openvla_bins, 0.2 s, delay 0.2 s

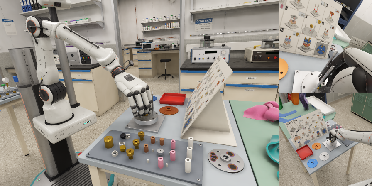R 22 80 731, 26 91 32, 64 8 -76, 2, tips 20 56 175, 31 84 179, 6 73 174, -18 77 173, -40 78 155. Base. Camera 373, -7 -94 -33

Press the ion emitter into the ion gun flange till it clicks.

129 127 128 128 128 128 0 128 128 128 128 128 128 128 128 128 128 128 128 128 128 128 128 128 128
